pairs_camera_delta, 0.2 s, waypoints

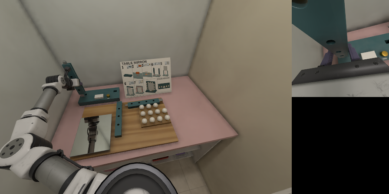R -500 -93 780, -14 -6 99, 98 -12 13, 45. Base. Head -12 44. Camera 662, 0 -71 -70

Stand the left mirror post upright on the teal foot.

position x=-6 y=-16 z=+19 rotation rx=+0.4 ry=+0.1 rz=-0.3 grip=-10 | base forward=+0 left=+0 turn_left=+0.0
